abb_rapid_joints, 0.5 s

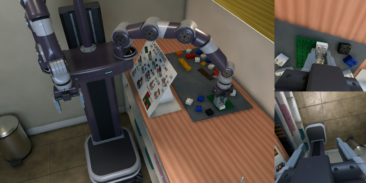R joints -11 6 19 128 0 27 11, 323 -134 224, 0 0 -100, 0 -100 0, 94. L joints 55 72 4 61 0 43 -52, 362 620 42, 0 0 -100, 5 -100 0, 30. Torso joints 823. Base. Camera 1152 -14 975, -73 17 -66, 27 96 -6
T_ROB_R: MoveAbsJ [-11.4,5.8,19.3,128.3,0.1,26.7,11.3], vmax, fine, tool0;
T_ROB_R: g_MoveTo 94.0;
T_ROB_L: MoveAbsJ [54.9,71.7,4.4,60.6,-0.2,43.1,-52.1], vmax, fine, tool0;
T_ROB_L: g_MoveTo 30.3;
Set_torso [823.5];
Set_base [0.0,0.0,0.0];

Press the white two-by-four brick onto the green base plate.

T_ROB_L: MoveAbsJ [54.9,72.3,4.5,60.3,-0.2,42.7,-52.1], vmax, fine, tool0;
T_ROB_L: g_MoveTo 0.0;
Set_base [0.1,-0.2,0.0];
